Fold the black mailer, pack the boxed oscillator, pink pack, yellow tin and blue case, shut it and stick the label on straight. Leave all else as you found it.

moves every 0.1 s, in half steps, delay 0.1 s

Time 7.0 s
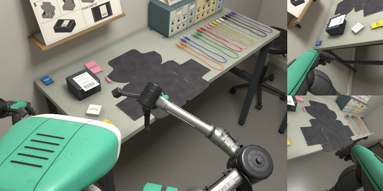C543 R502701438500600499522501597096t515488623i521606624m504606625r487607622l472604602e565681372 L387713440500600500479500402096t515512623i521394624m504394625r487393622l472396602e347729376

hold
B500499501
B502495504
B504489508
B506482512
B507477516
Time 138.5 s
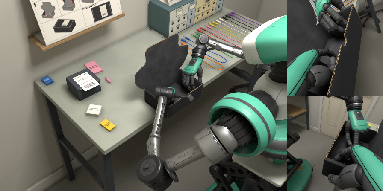C543 R558746527522591465426492433022t515536625i521572626m504574626r487575622l472572609e642723541 L523753503500600510481509402000t533422595i529390621m505460564r490462559l478463555e504721393

Rt501512495i499488497m500495498r500498500
R501500504t503523489i499482495m500492497r500497499l500498500
Rt504529486i499479494m500490497r500496499
Rr500496499l501497500
Rt504527487
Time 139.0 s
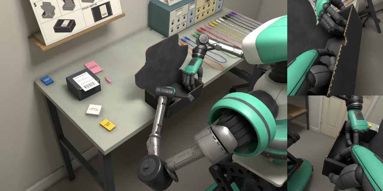C543 R559746527522591465426492433019t515538624i521571626m504573625r487574621l472572609e642723541 L523753503500600509481509402000t533422595i529390621m505460564r490462559l478463555e504721393

hold
Rl500498500
Rm500494498r500497500l500498500
hold
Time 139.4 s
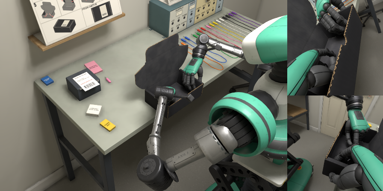C543 R559747527522591465426492433015t515539623i521568626m504570625r487572621l473570609e642723541 L523753503500600509481509402000t533422595i529390621m505460564r490462559l478463555e504721393

hold
Ri500483495r501498500l499498500
hold
hold
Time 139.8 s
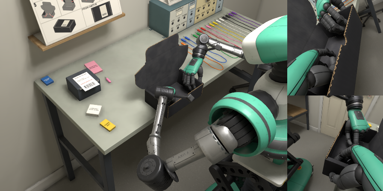C543 R559747527522591465426492433014t515539623i521567626m504569624r487570621l472569609e642723541 L523753503500600509481509402000t533422595i529390621m505460564r490462559l478463555e504721393

Rm500497499r500498500l500497500
Li498513505
hold
hold
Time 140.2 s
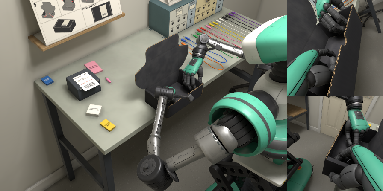C543 R559747527522591465426492433013t515540623i521567625m504569624r488569621l472567609e642723541 L523753503500600509481509402000t533422595i529390621m505460564r490462559l478463555e504721393

R497496502497500502500i499485495r500498500 Li498512504
R496494501495500506500 Li499511503
R496492501493500507500
R496488501491500509500t504526488m501498500r500498499l500498500
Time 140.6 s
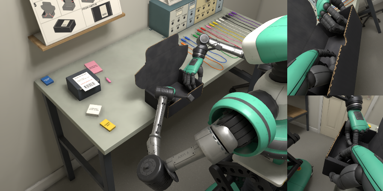C543 R559747527520591463426489433012t515540623i521566625m504568624r488568621l472566609e642723541 L523753503500600510480509402000t533422595i528391622m505460564r490462559l478463555e504721393

R494486499491500509500r500497499 Li499512503
R494486499493500507500 Li499511503
R494490499498500501500i500485496
R494496499502500496500t504526488i500485495m500498500r500498500l501499500 Li499511503
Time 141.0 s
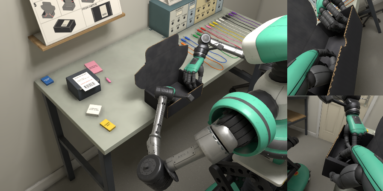C543 R559745527515590459427483434010t515541623i521565625m505567624r488566621l472565609e644724540 L523753503500600510481509402000t533422595i528391622m505460564r490462559l478463555e504720393

R493498497504500492500l501498500 Li500511503
R493500497506500491500
R493500497507500490500r500498500
R494502499506498491500 Li500511503
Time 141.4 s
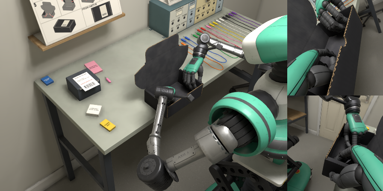C543 R559745527519590462426488434009t515541623i521564625m505566624r488565621l473564609e642723541 L523753503500600510481509402000t533422595i528391622m505460564r490462559l478463555e504720393

R494504499503498493500t504527487i499486496r500497499
hold
R497502500 Li500511503
hold
